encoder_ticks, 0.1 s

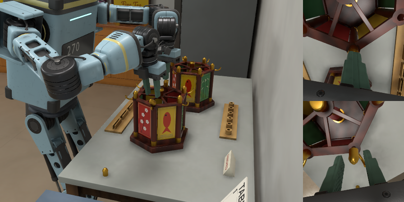R joints 85 38 -70 105 82 -93 -6, 457 -142 250, 7 17 -98, 94 -34 1, 33. L joints 97 22 -86 95 87 -93 -34, 450 63 240, 1 1 -100, -95 30 -1, 0. Torso joints 509. Base. Camera 765 -1131 690, -27 87 -42, 95 30 0
3013,2480,1249,3248,2976,994,1985,33,3146,2294,1065,3132,3035,991,1662,0,509,0,0,2048

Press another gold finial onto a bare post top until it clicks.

2957,2553,1291,3309,2969,1093,1978,33,3145,2294,1064,3131,3035,991,1661,0,509,0,0,2048
